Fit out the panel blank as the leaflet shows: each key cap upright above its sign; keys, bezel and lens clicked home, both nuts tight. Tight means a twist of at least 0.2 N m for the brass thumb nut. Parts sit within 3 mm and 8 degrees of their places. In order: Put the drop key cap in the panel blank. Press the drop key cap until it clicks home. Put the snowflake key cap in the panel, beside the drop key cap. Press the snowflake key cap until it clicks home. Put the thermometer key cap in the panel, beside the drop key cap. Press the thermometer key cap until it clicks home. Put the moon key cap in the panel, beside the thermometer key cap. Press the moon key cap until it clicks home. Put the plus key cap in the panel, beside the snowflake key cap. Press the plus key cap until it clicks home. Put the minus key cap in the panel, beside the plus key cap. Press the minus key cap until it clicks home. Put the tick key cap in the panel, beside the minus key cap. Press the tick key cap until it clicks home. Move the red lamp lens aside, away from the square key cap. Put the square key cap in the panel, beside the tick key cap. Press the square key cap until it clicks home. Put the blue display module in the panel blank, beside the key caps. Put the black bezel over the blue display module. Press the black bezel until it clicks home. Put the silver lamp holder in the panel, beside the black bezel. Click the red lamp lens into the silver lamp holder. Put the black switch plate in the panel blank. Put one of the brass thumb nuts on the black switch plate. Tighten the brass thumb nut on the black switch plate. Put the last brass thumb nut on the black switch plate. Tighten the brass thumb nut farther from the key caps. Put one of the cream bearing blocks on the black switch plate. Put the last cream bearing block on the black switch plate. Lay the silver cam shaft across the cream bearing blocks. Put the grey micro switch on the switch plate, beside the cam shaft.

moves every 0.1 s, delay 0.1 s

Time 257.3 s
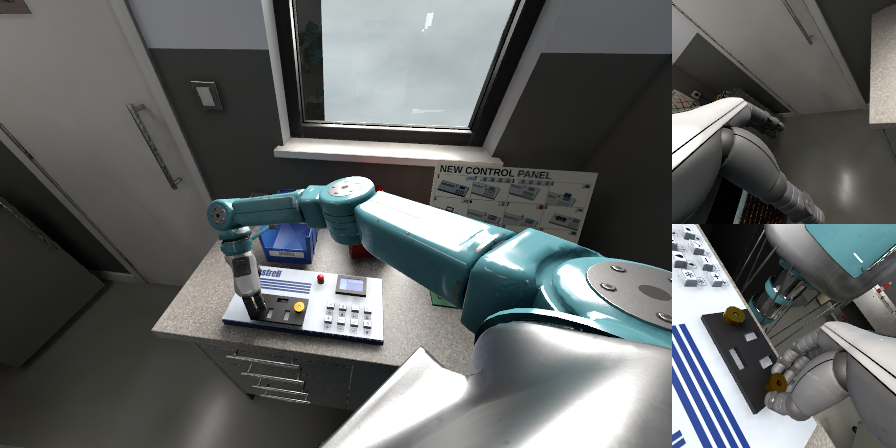C541 R452626324500600501515501401018t514531624i524564625m507563625e506558326 L377552260500600500558500419096t515512623i521394624m504394625e373547184 E463541

R500500500499561501500t502510497i499495499m499495498
R500500500499559501500e558497518
R500499500499556501500t502511497i499494499m500494498e547485514
R500499499499545501500m500495499e529475511
R500499499499532501500e513473507
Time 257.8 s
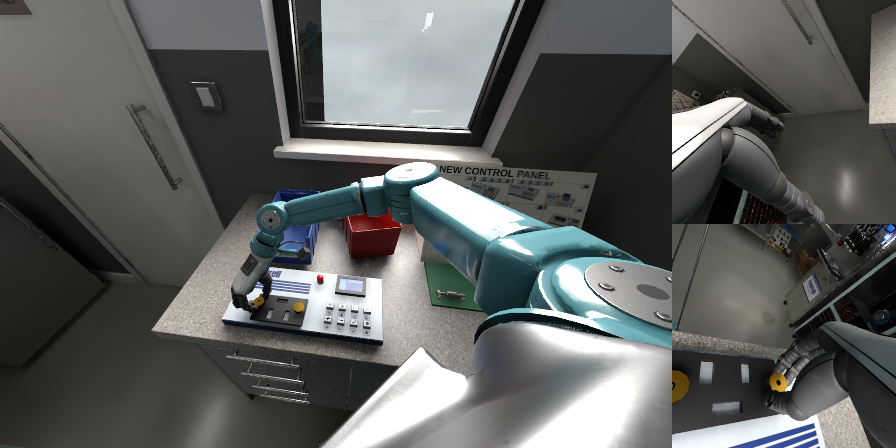C541 R452626325501600501418501443017t515531624i523564625m506562625e537554338 L377552260500600500558500419096t515512623i521394624m504394625e373547184 E463541

R499499499499524501500e502472504
R499500499500522500500
R499500499500522500500e492471501
R500500499500522500500
R500500499499522500500
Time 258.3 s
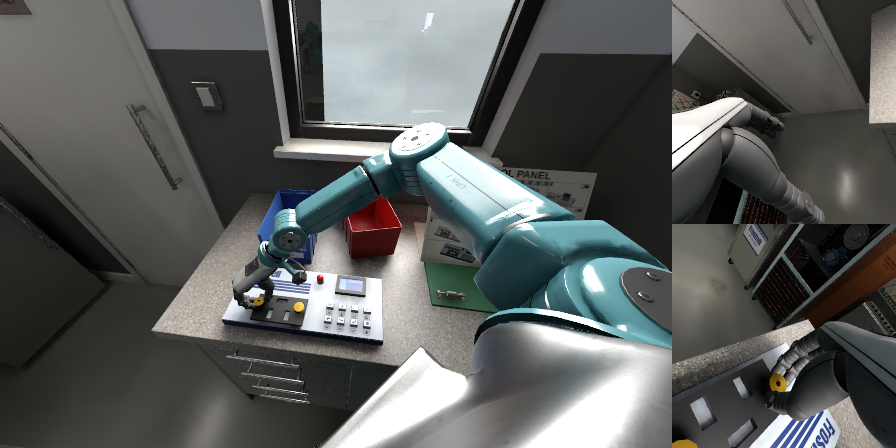C541 R452626324501600501402501482016t515531624i523563625m506561625e536540339 L377552259500600500558500419096t515512623i521394624m504394625e373547184 E463541

R500500499499522500500
R500500499500522500500
R499500499501523500500e507518500
R499500499500526500500
R499500499500539500500
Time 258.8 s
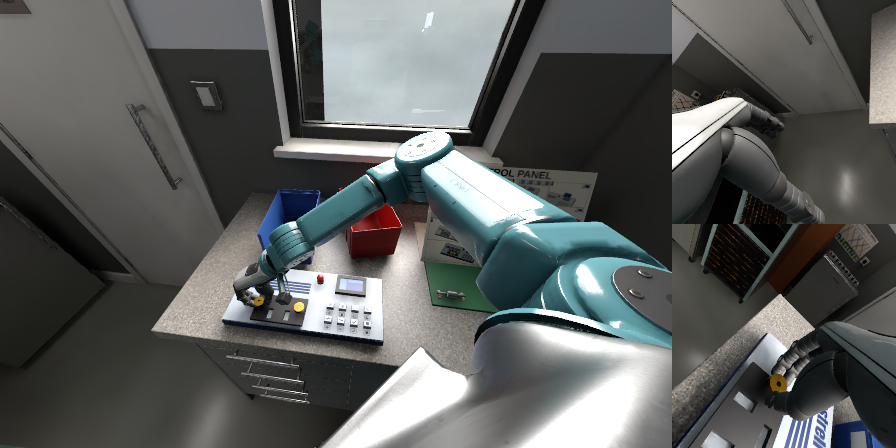C541 R453626324500600500403501523017t514531624i523563625m506561625e540548339 L377552260500600500558500419096t515512623i521394624m504394625e373547184 E463541

R499500500500553500500e481529493
R499500500501560500500
R498500500501561500500e457526484
R498500500501561500500
R499500500501556499500m500497499e457520478
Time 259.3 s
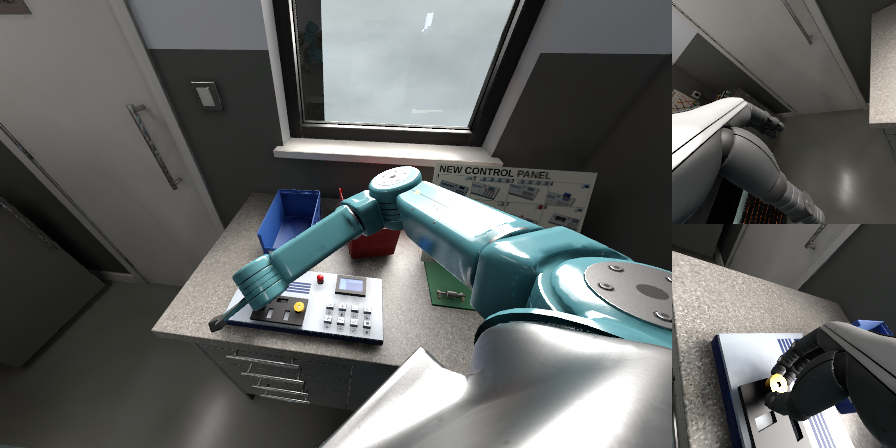C541 R452626324499600499470501595017t513530624i523563625m506561625e524562334 L377552260500600500558500419096t515512623i521394624m504394625e373547184 E463541

R499500500501534499500
R499500500501513499500
Rt505511497i500496499
hold
R499500500500500500500
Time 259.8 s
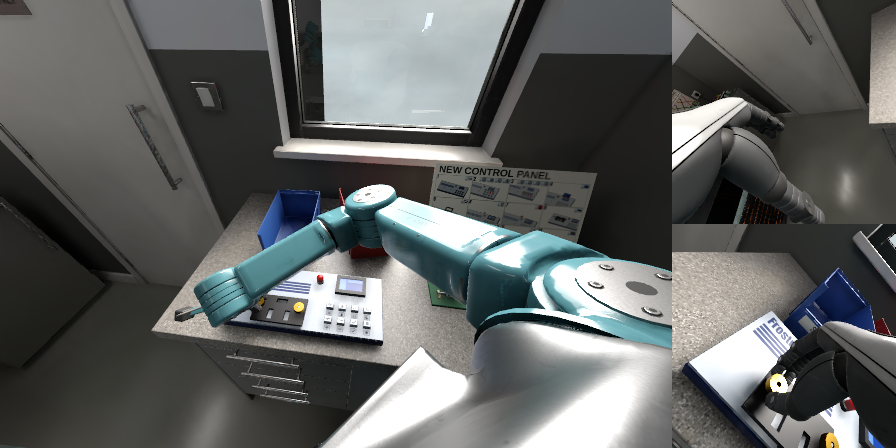C541 R452626324500600500500500600017t514530624i523563625m506562625e517565330 L377553260500600500558500419096t515512623i521394624m504394625e373547184 E463541

hold
hold
hold
hold
R499500501500509499500t502506499i500498499m500498499
R499500501500514499500t500501500i500499500m500499500
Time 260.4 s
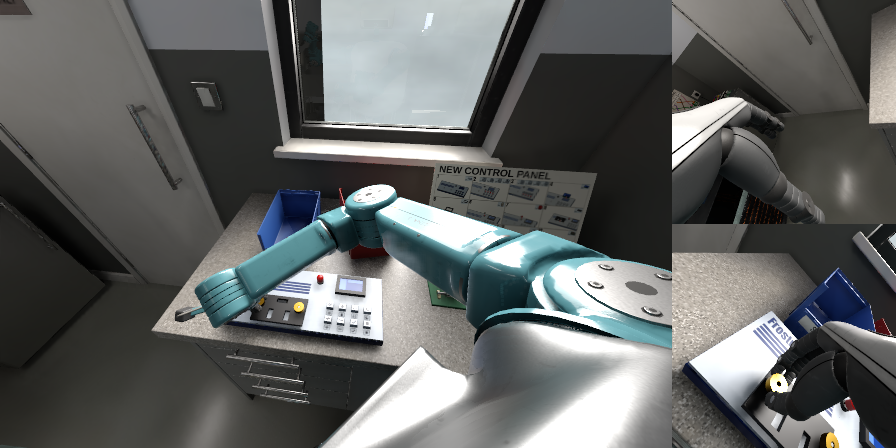C541 R452626324499600500504500600017t514530624i524563625m506562625e516565329 L377553260500600500558500419096t515512623i521394624m504394625e373547184 E463541

R498500501500495499500t500499500i500501500m500501500
R499500501499470499500t501499500i500502500m500502500e519487513
R500500501499452499500t502498500i500503500m500502500
R501500500500444500500t501498500i500504500m500503500e542479521
R501500500500441500500t500498500
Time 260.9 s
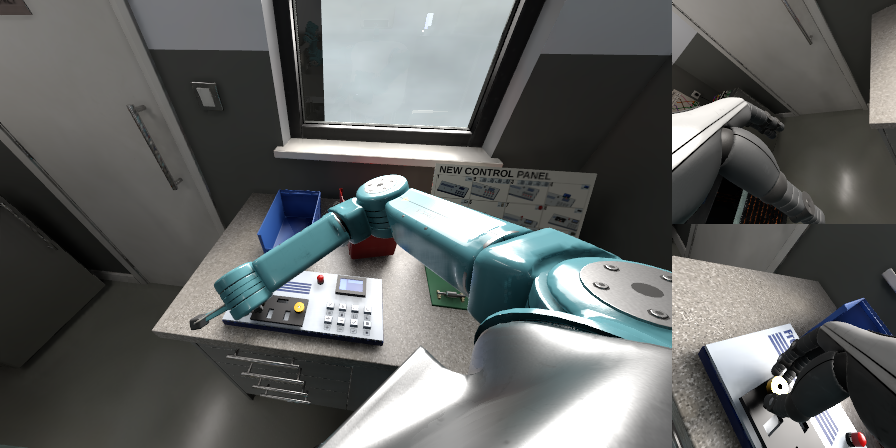C541 R452626324500600500461500592022t514527624i524565625m506564626e523562333 L377553260500600500558500419096t515512623i521394624m504394625e373547184 E463541

R501500501500441500500e540476514
R501500501500443500500
R502500501499446500500m500502500
R501500501499456500500t501500500e501468503
R499499502499470501500
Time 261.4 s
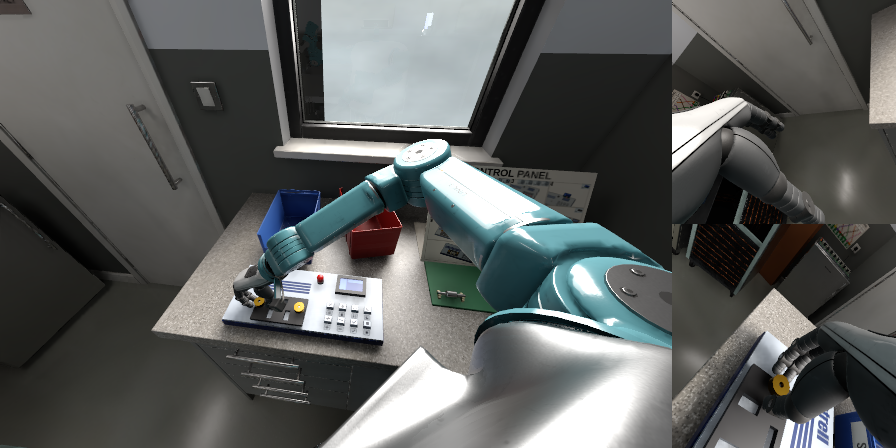C541 R453627324501600500400501508027t514526624i524568625m506568626e539545339 L377553260500600500558500419096t515512623i521394624m504394625e373547184 E463541

R499499502500478500500
R500500502500480500500e487483498
R499499502500480500500m501500500e498501500
R499500501500479500500e506522501
R500500500500474500500e510538500
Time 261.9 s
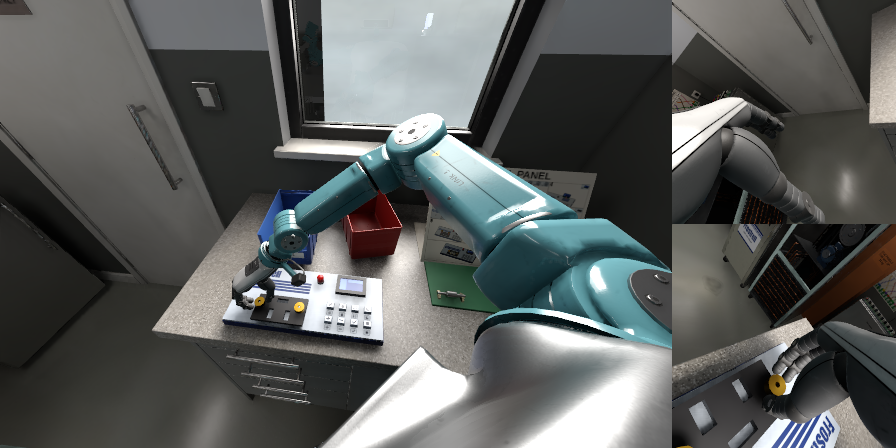C541 R452626325501600501405501470027t515526624i524568625m507568626e536542339 L377553260500600500558500419096t515512623i521394624m504394625e373547184 E463541

R500500500500468500500e505543496
R501500499500465500500e495540493
R500500499500459500500
R500501500500450500500
R499501500500442500500
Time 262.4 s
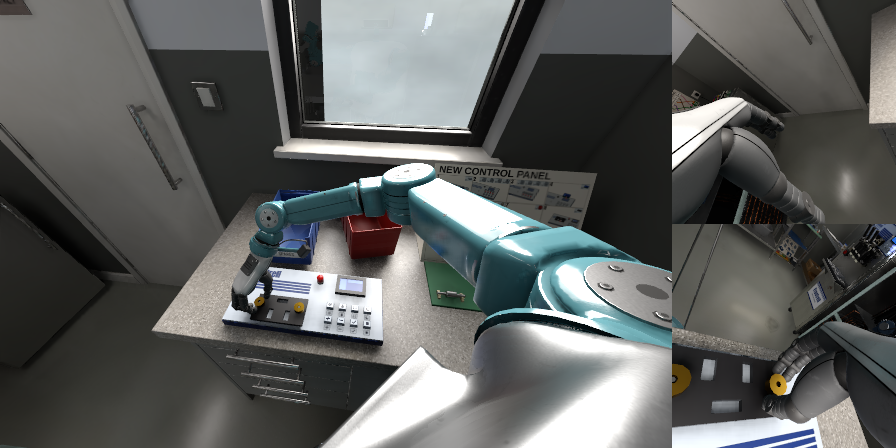C541 R452626324500600500447500415027t515526624i524568625m507568626e529559336 L377553260500600500558500419096t515512623i521394624m504394625e373547184 E463541

R499500500500440500500
R499500499501440500500e437495471
R500500500502440500500
R499499501502453499500
R500499501502476499500
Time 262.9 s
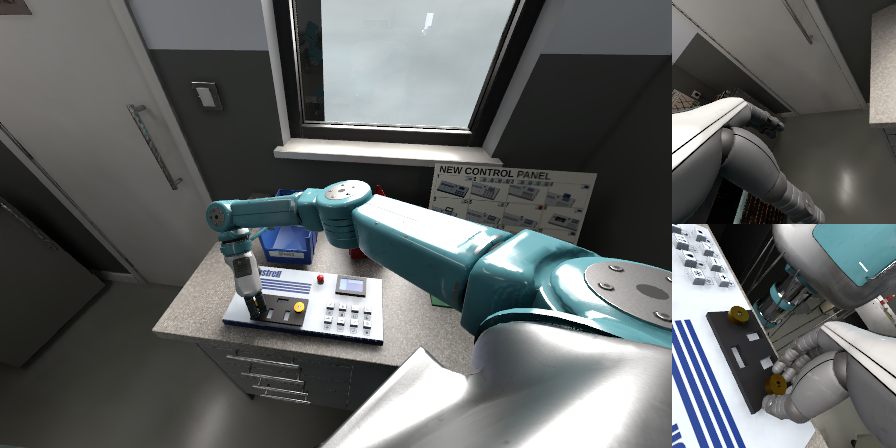C541 R452627324499600499540499408027t515526624i524568625m507568626e504559325 L377553260500600500558500419096t515512623i521394624m504394625e373547184 E463541

R500500502502493499500
hold
R500500500
hold
hold
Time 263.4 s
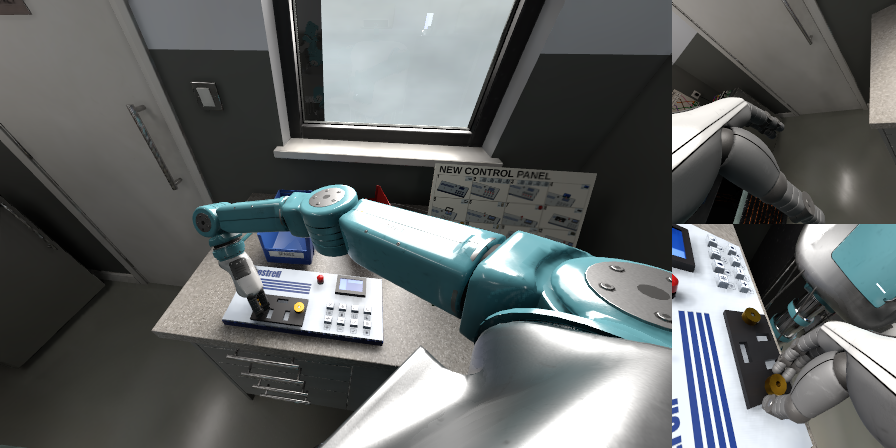C541 R452626324500600500551500414027t515526624i524568625m507568626e499559321 L377553260500600500558500419096t515512623i521394624m504394625e373547184 E463541

R500500501
hold
R500500500500496500500t500505500i500495500m500494500
R500500500500489500500
R500500500500487500500t500505500
R499500500500489500500i500499500m500498499
R500500500500503500500t501507498i500498499m499497498
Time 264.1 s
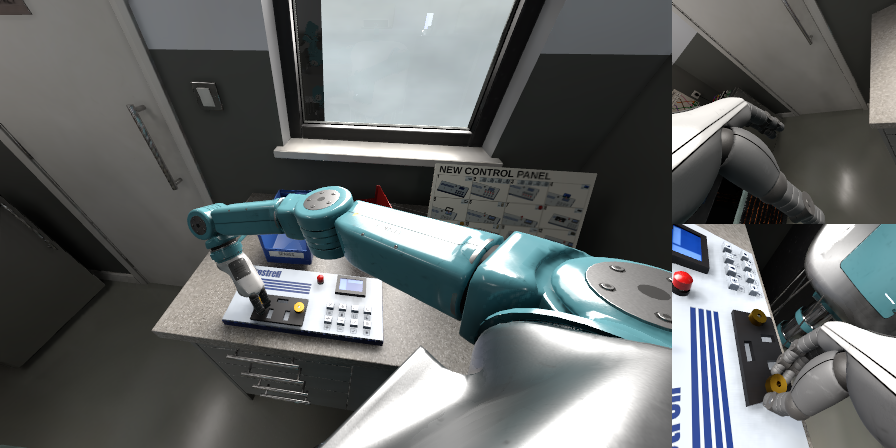C541 R452626324500600500562500422020t515529625i524564625m507564626e495559318 L377553260500600500558500419096t515512623i521394624m504394625e373547184 E463541

R500500500500524500500t501512496i499495498m499495497
R500501500500542500500
R500500500500552500500t501513496i499494498m500494498e547505532
R501500500500556500500
R501500500500558501500e561502529
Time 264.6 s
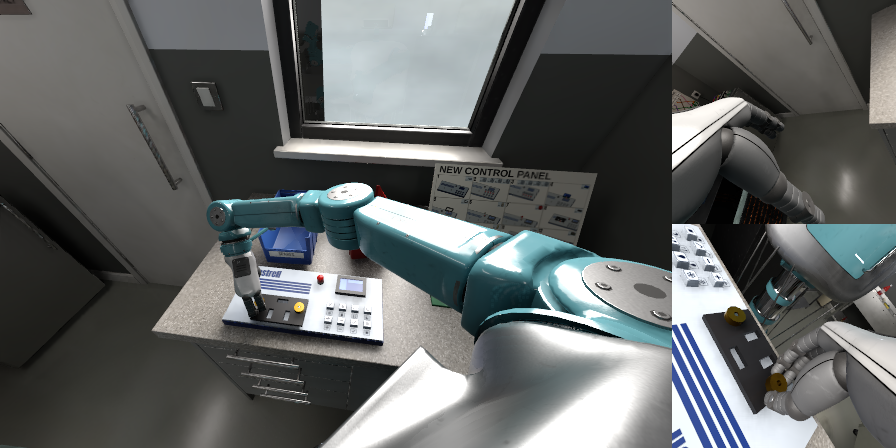C541 R452627324500600501516501401017t515531624i524564625m506563625e508561327 L377553260500600500558500419096t515512623i521394624m504394625e373547184 E463541

R500500500500559501500
R500500500499558501500
R500499500499553501500e544491512
R500499500499543501500
R500500500499536501500
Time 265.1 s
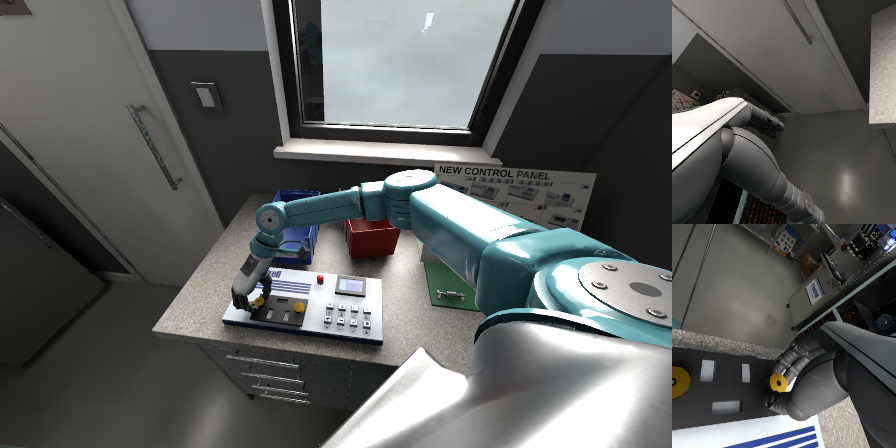C541 R452627325501600501419501442017t515531624i524563625m506563625e539558338 L377553260500600500558500419096t515512623i521394624m504394625e373548184 E463541

R500500500500533501500e510482505
R500500499500532500500
R500500499499532500500
R499500499499533500500
R499500499500537500500
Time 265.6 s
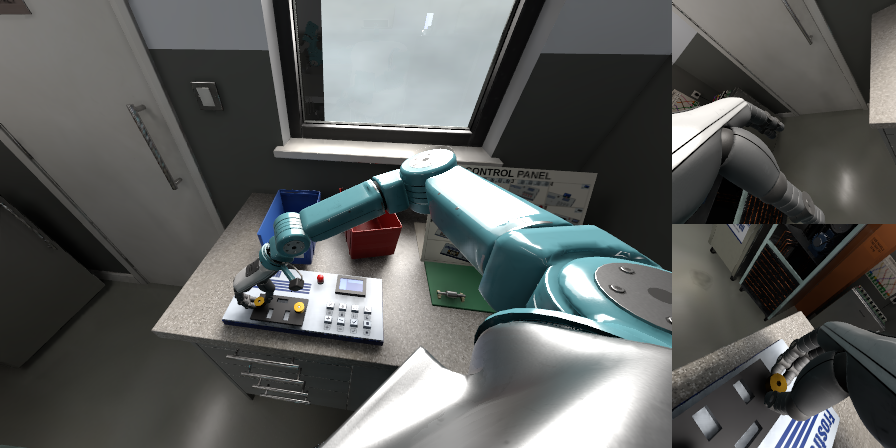C541 R453626324501600500400501498017t514531624i524563625m506562625e544555338 L377553260500600500558500419096t515512623i521394624m504394625e373547184 E463541

R499500500500544500500
R499500500500551500500
R499500500500556500500e472525489
R499500500501558500500
R498500500501559500500
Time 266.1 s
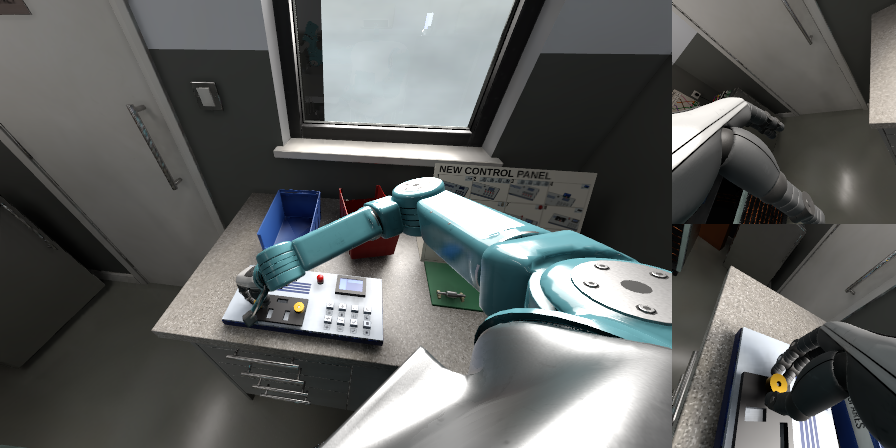C541 R452627324500600499434501575017t514530624i524563625m506562625e534568334 L377552260500600500558500419096t515512623i521394624m504394625e373547184 E463541

R499500500501552500500e458519480
R499499500501531499500
Rt504514496i499496499
R500500501
hold
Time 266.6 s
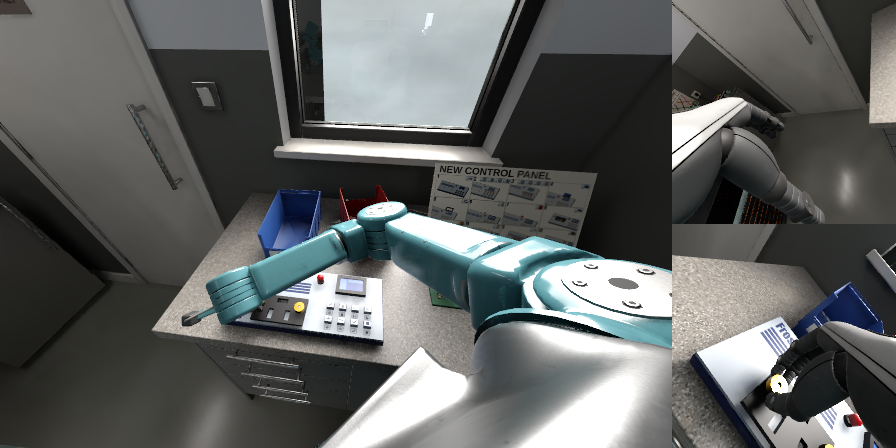C541 R452626324500600500487500599017t513530624i524562624m506563625e523573329 L377553260500600500558500419096t515512623i521394624m504394625e373547184 E463541

R500500501500501499500t504512497m500495498
R500500501500506499500t502506499i500498500m500498499
R500500501499511499500t499500500i500501500m500501500
R499500501499497499500t500499500
R500500500500474499500t500499500i500502500m500502500
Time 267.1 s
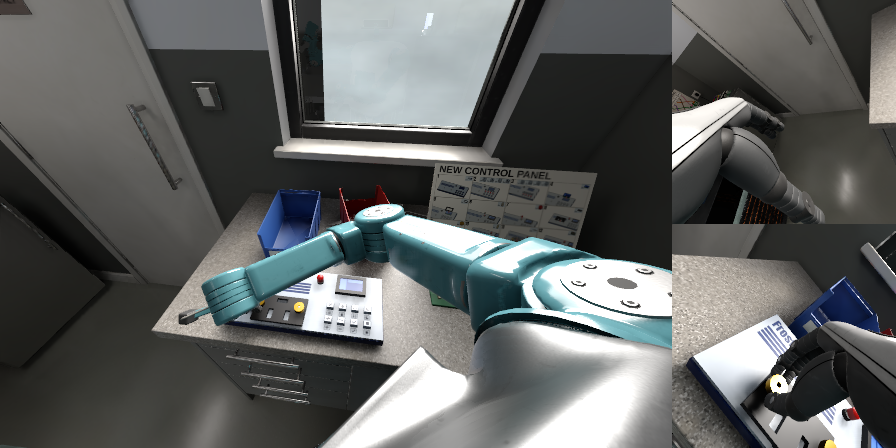C541 R452626324500600500494500600019t513529624i524563625m507564625e522574328 L377553260500600500558500419096t515512623i521394624m504394625e373547184 E463541

R501500501500456500500t501498500i500503500m500502500e534483519
R502501501500446500500i500502500m500503500
R501501500500441499500t500499499m500502500
R501501500499440499500e536473514
R501500500499446500500
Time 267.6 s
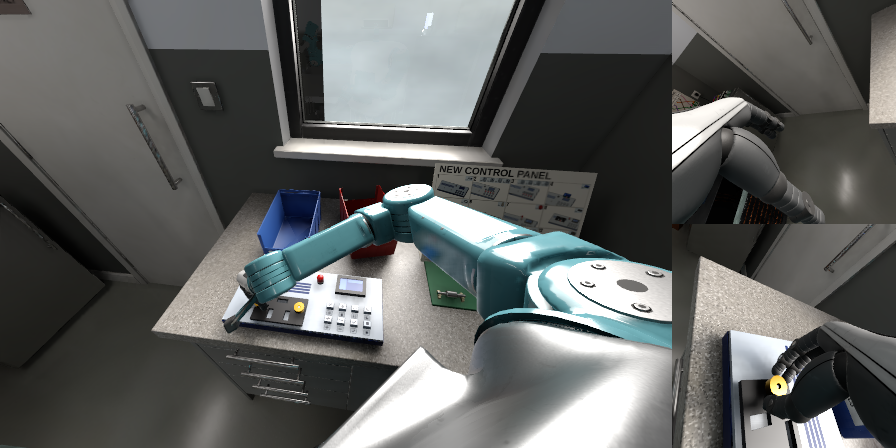C541 R452627324501600501419501559025t514526624i524565625m506567625e541563336 L377552260500600500558500419096t515512623i521394624m504394625e373547184 E463541

R501499501499455501500i500501500m500501500e511467509
R501500501499460500500t501500501i500502501
R500500502499464500500
R499500501499468500500
R499499502500470500500t501500500i500501500e492501499
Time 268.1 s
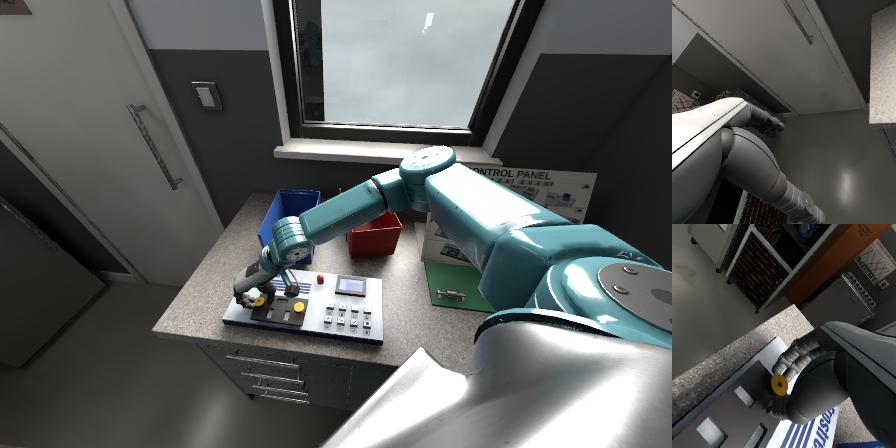C541 R453627324501600500400501491026t514526624i524567625m507568625e542550339 L377553260500600500558500419096t515512623i521394624m504394625e373547184 E463541

R499499501500470500500e496519497
R499500500500465500500e493534493
R499500500500458500500e482537489
R500500500500451500500
R500501499500445500500
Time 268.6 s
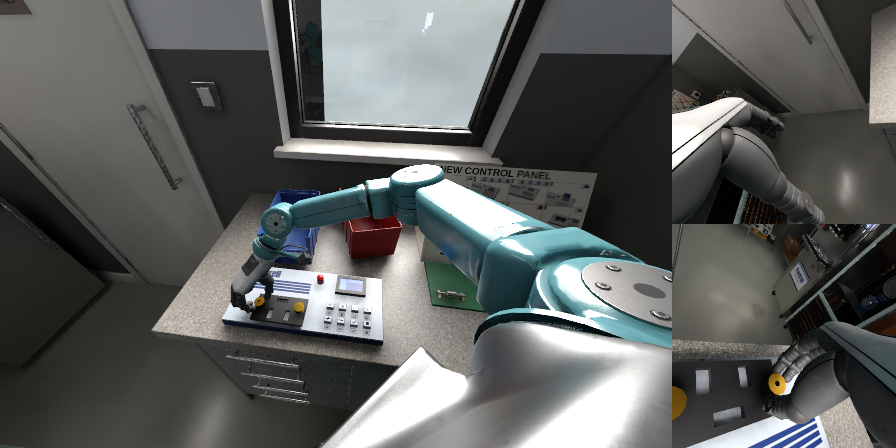C541 R452626325500600501431501428027t515526624i524568625m507568625e532563335 L377553260500600500558500419096t515512623i521394624m504394625e373547184 E463541

R499500499500442500500
R499500500500440500500
R500500500501445499500e442489473
R500499500501466499500
hold
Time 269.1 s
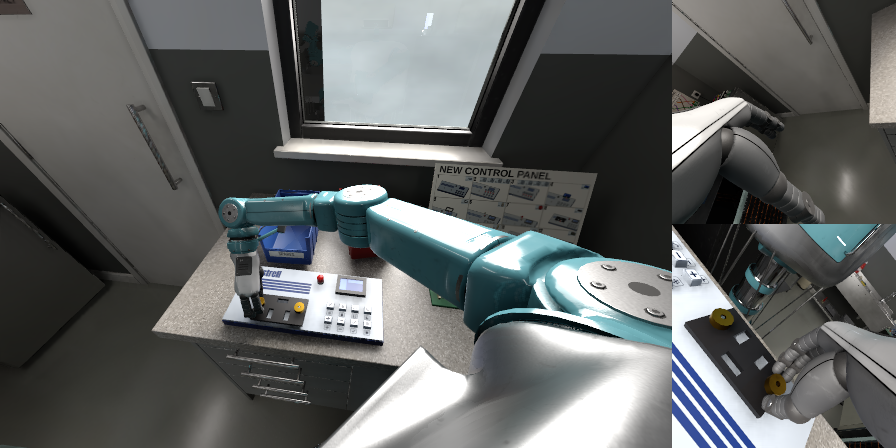C541 R452626324499600499523499403027t515526624i524568625m507568625e506561325 L377553260500600500558500419096t515512623i521394624m504394625e373547184 E463541

hold
hold
R500500500501497500500i500499500m500499500
R500501500501482500500t500505500i500495500m500495500
R500501501501468500500
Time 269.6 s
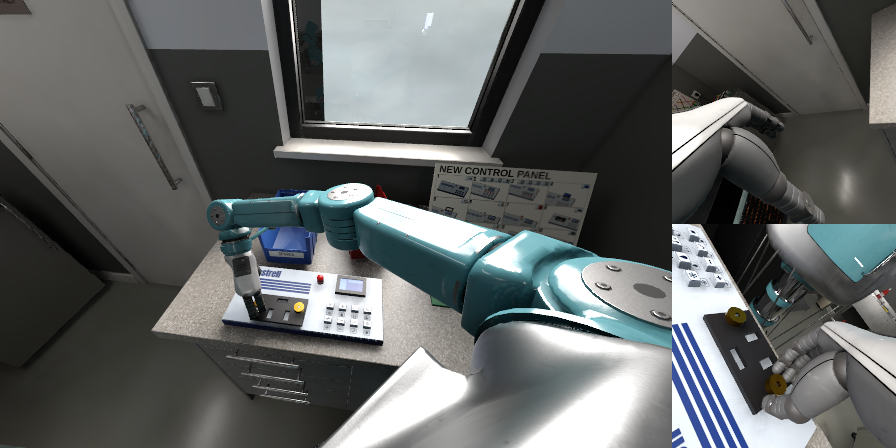C541 R452626324500600500532500405026t515526624i524567625m506567625e503560323 L377553260500600500558500419096t515512623i521394624m504394625e373547184 E463541

R499500500501470500500i500495500m500495500
R500499500501483500500t500501499i500499499m500499499
R500500501500508500500t500506498i499496498m500498498
R500500501500531500500t501511497i499494498m500496498e521501517
R500500501500547500500
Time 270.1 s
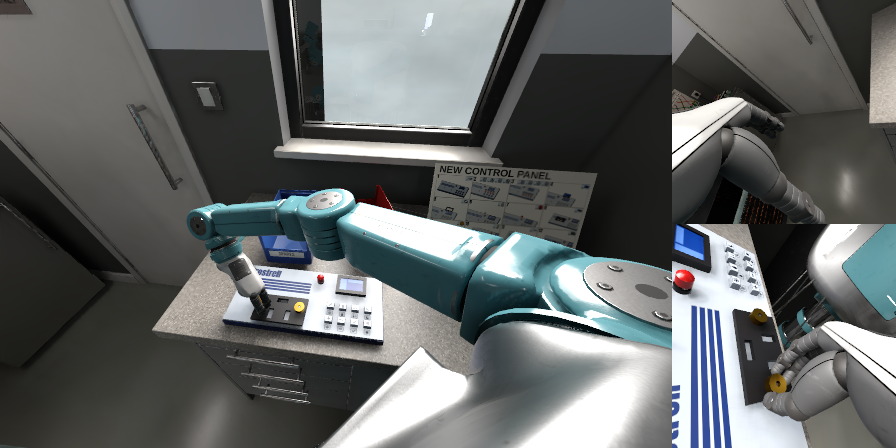C541 R452627324499600500551500414018t515530624i524564625m507563625e501560322 L377553260500600500558500419096t515512623i521394624m504394625e373547184 E463541

R500500501500555500500i499493499e551503533
R501500500500558500500i499493498m499495498
R501500500499558500500
R500500501499559501500
R500500501499558501500m500497499e552494514
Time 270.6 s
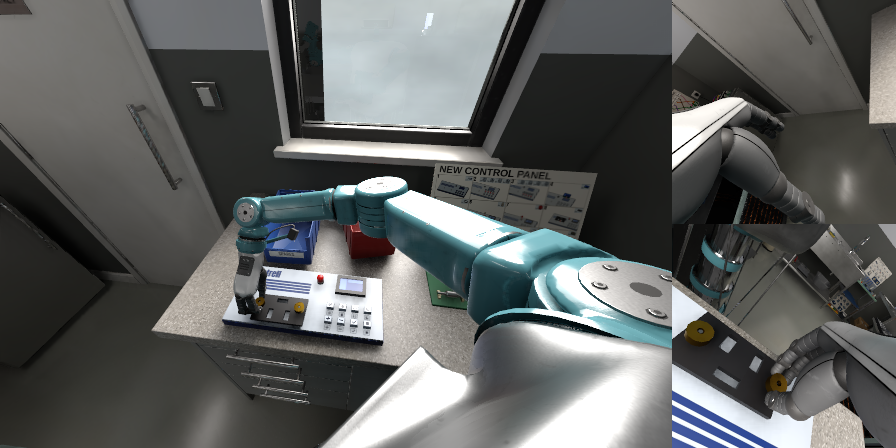C541 R452627324501600501465502406016t514531624i524564625m506562624e524562333 L377553260500600500558500419096t515512623i521394624m504394625e373547184 E463541

R500499500499550501500
R500500500500542501500
R500500500500539501500t503511497i499492498m500496499
R500500499499537501500e515497502
R500500499499535501500
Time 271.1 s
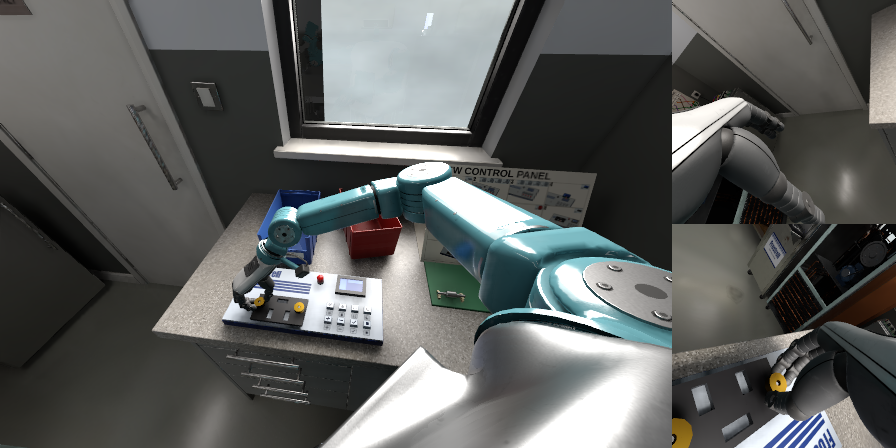C541 R452627325501600501403501474016t515531624i524564625m506561624e543557338 L377553260500600500558500419096t515512623i521394624m504394625e373548184 E463541

R500500499499535500500
R500500499500540500500
R499500499500547500500
R499500499500553500500
R499500499501556500500
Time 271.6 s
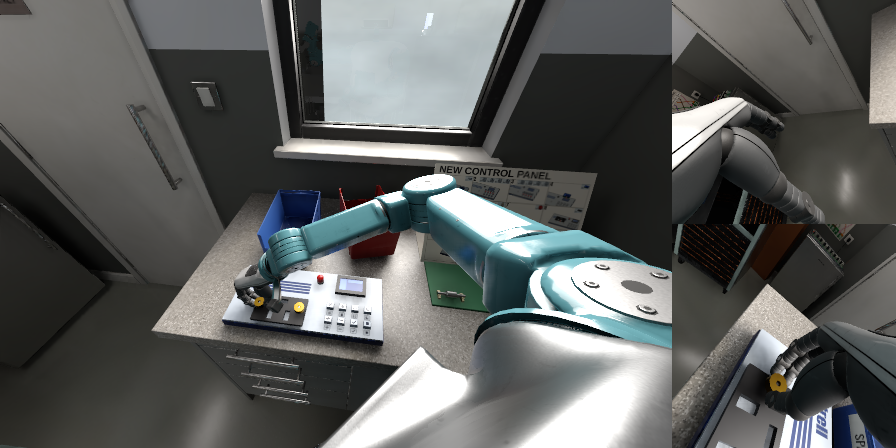C541 R453627324501600500407501537016t514531624i525563625m506561625e544565336 L377553260500600500558500419096t515512623i521394624m504394625e373547184 E463541

R498500500501558500500e460524483
R498500500501559500500
R499499500501548500500
R499499499501526499500t505512497i498495499m500498500
R499500500
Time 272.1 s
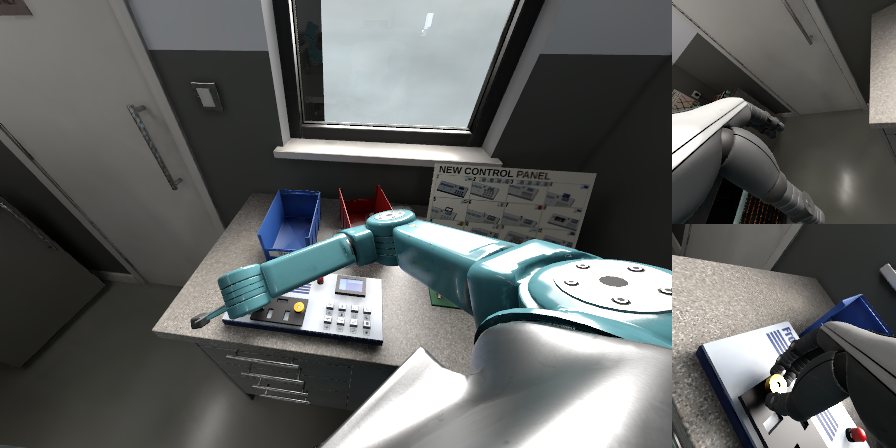C541 R452627324499600500484500599016t513530624i524562625m506561625e524578326 L377553260500600500558500419096t515512623i521394624m504394625e373548184 E463541

hold
Rt506511497i499495498m500498499
R499500500500500500500t505510497m500499499
hold
Ri499495499
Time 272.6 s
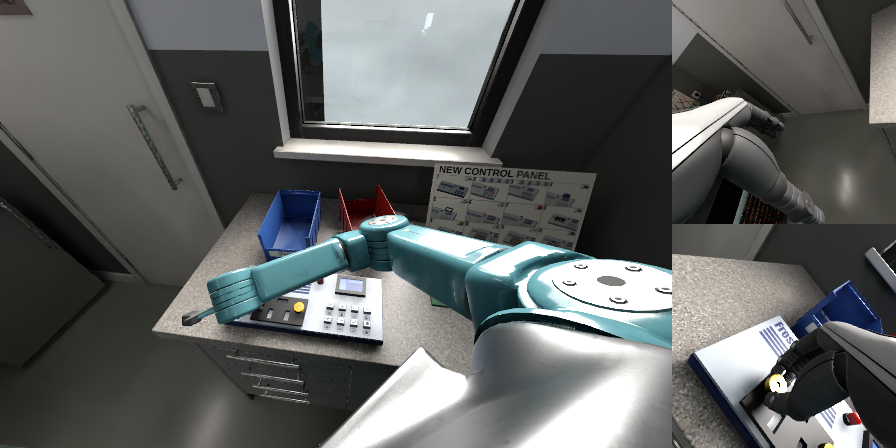C541 R452627324499600500488500599017t514530624i523562625m506561625e524578326 L377553260500600500558500419096t515512623i521394624m504394625e373548184 E463541

hold
Rt505509498i499496499
R499500500500504499500t502504499i500498499m500499500
R499500500499510499500t500499500i500500499m500501500
R499500500499498499500i500501500
R499500500500474499500t500498500i500502500m500502500
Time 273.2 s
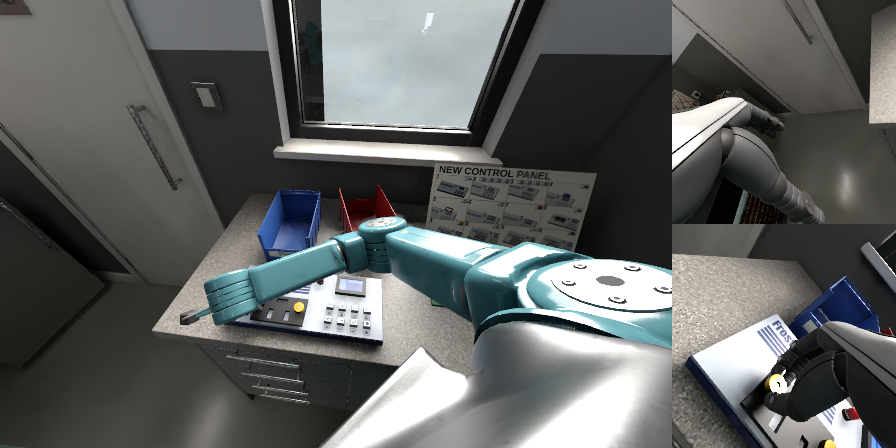C541 R452627324500600500494500600019t514529624i523563625m506562625e523579325 L377553260500600500558500419096t515512623i521394624m504394625e373548184 E463541

R500500501500455500500t501498500i500503500m500502500e534482521
R501500500500445500500t500498500i500503500m500503500
R501500500499441499500
R501501500499440499500t500499500m500501500e536472516
R501500500499446500500t501500500m500502500
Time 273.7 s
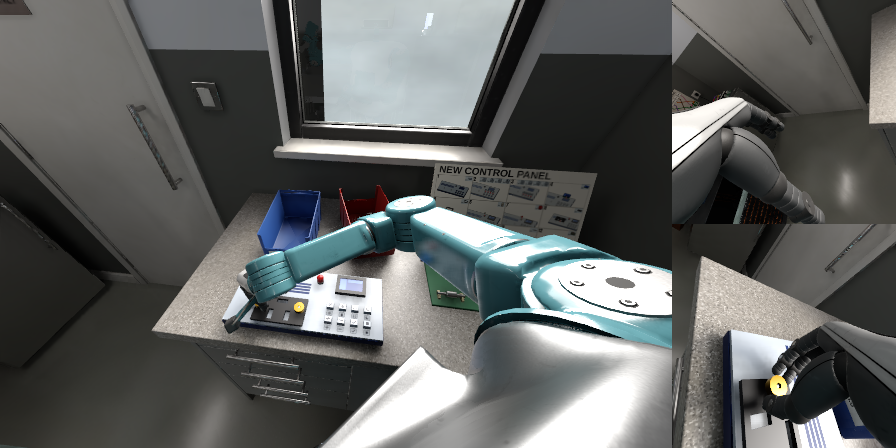C541 R452627324501600500419501559025t514526624i523567625m506565625e542568335 L377553260500600500558500419096t515512623i521394624m504394625e373547184 E463541

R501500501499454501500i500501500e511470510
R500500501499460500500
R500499502499463500500m500501500
R499500501499465500500
R499500502499466500500
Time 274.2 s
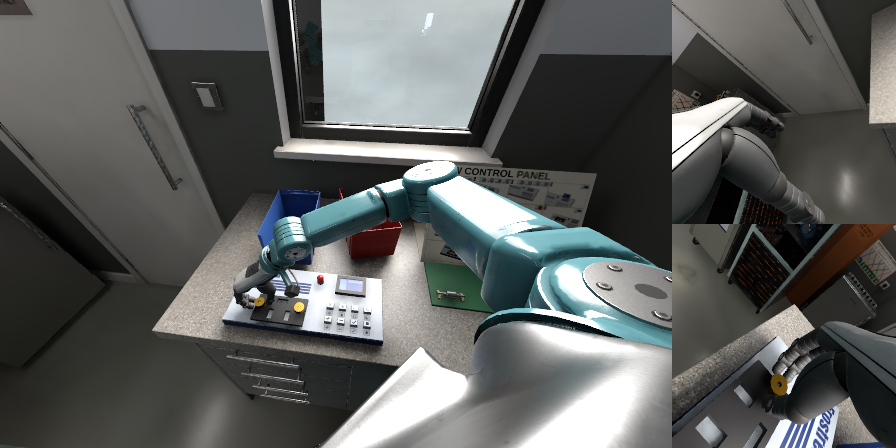C541 R453627324501600501401501483026t515526624i523568625m506567625e543556338 L377553260500600500558500419096t515512623i521394624m504394625e373548184 E463541

R499499501500464500500e487514496
R499500500500458500500e482527491
R500500499499453500500
R500500499499447500500
R499500499500443500500
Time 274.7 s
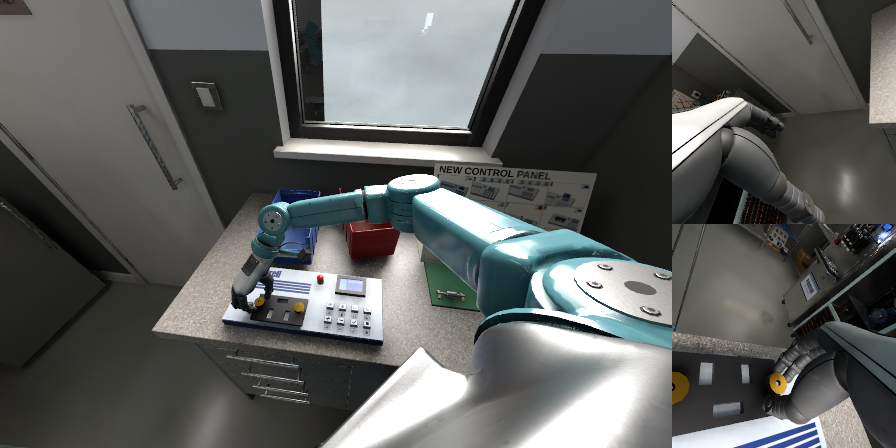C541 R452627325500600500440500420026t515526624i523568625m506567625e529564334 L377553260500600500558500419096t515512623i521394624m504394625e373547184 E463541

R499501499501440500500
R499500500501440500500
R500499500501457499500
R500499500501481499500
hold
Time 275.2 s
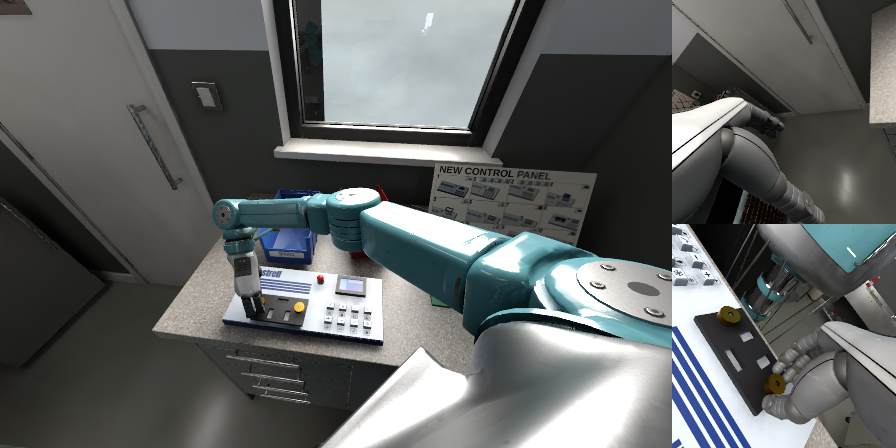C541 R452627324499600499523499403026t515526624i523568625m506567625e507563325 L377553260500600500558500419096t515512623i521394624m504394625e373548184 E463541

hold
hold
R499500500501482500500t500503500i500497500m500497500
R500500500501466500500t500504500i500496500m500496500e471492480
R500499500500469500500i500496500m500496500
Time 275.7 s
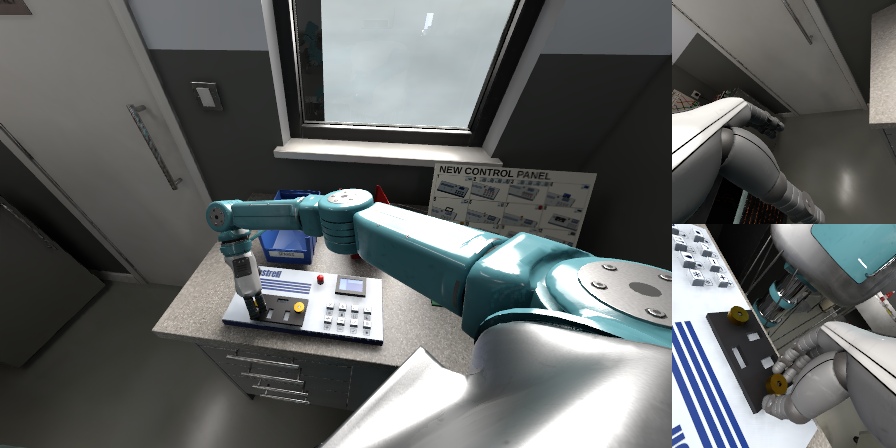C541 R452627324499600500543500410024t515527624i523566625m506566625e499561320 L377553260500600500558500419096t515512623i521394624m504394625e373547184 E463541

R500499500500483500500t500504500i500496500m500497500
R500500500500508500500t500502500i500499500m501500500
R500500501501532499500t500507498i500497499m500498499
R500501501500549500500t501512497i499495498m500496498e541506530
R500501500500557500500m500494497
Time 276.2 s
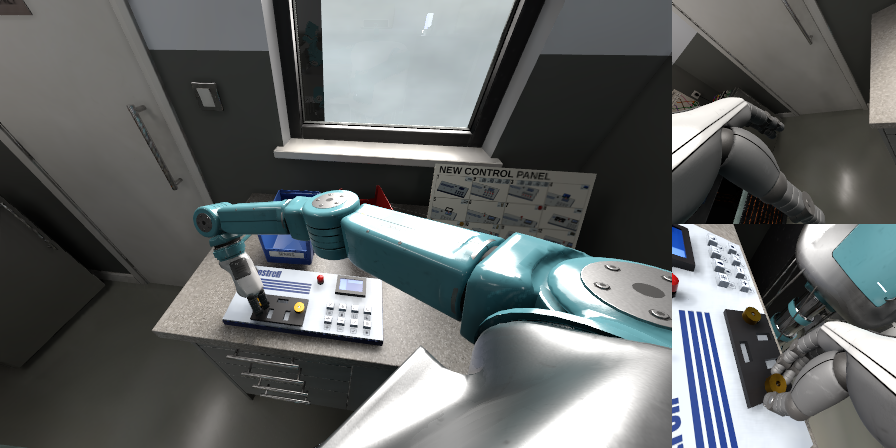C541 R452627324500600501535501406019t515530624i524564625m506564625e506562325 L377553260500600500558500419096t515512623i521394624m504394625e373548184 E463541

R500500500500560500500t502511497i499493498m500493498
R500500500500560501500e563505525
R500500500499558501500
R500500500499556501500
R500500500499550501500e539491509
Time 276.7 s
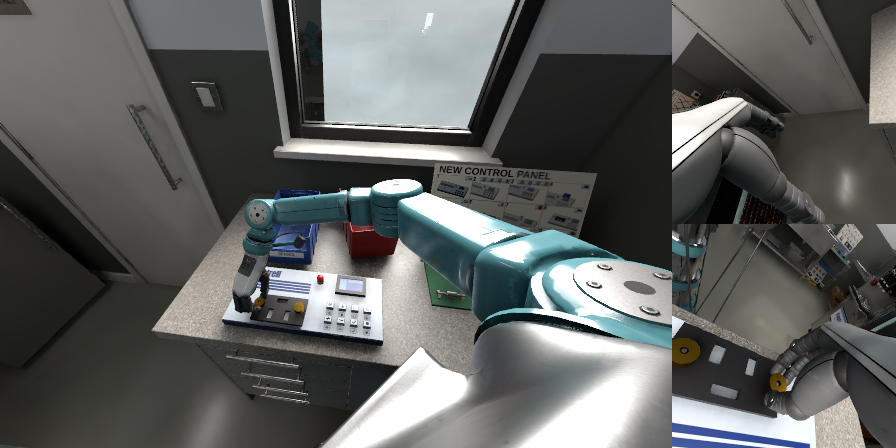C541 R452627325501600501435502424017t515531624i524563625m506562625e536563336 L377553260500600500558500419096t515512623i521394624m504394625e373547184 E463541

R500500500500543501500
R500500499499539501500e520498502
R500500499499539501500e519519495
R500500499499541500500e515537487
R499500500500544500500e507539484
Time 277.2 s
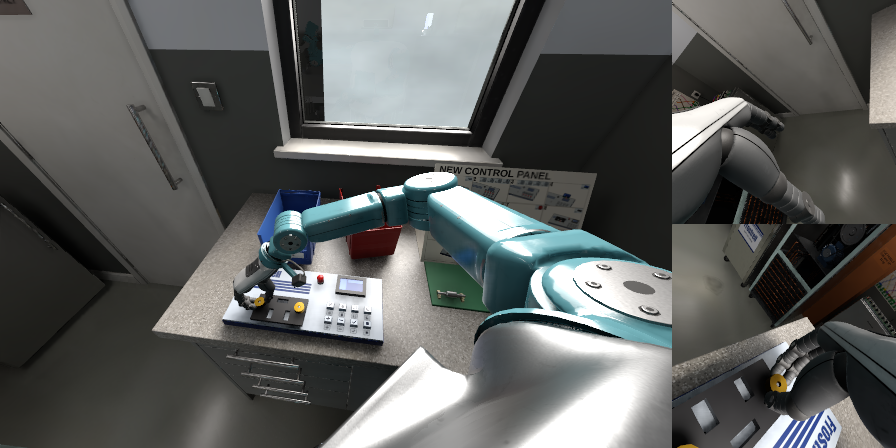C541 R452627324501600500401501484017t514531624i524562625m506562625e546564336 L377553260500600500558500419096t515512623i521394624m504394625e373547184 E463541

R499500500500550500500
R499500500500555500500t504512497i499495499
R499500500501558500500
R499500500501558500500
R499500500501541500500e468516484
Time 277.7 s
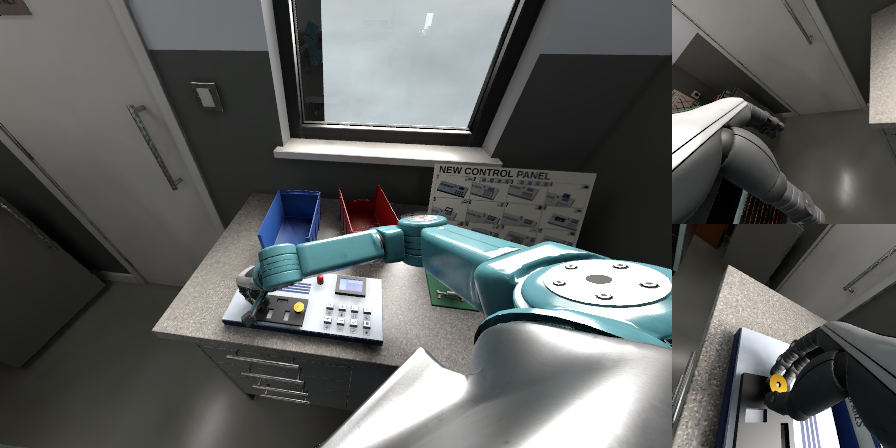C541 R452627324500600499428501569017t515530624i524562625m506562625e541581328 L377553260500600500558500419096t515512623i521394624m504394625e373548184 E463541

R499500500501518500500
hold
R499500500500501499500t504511497i499497499m500497498
hold
hold
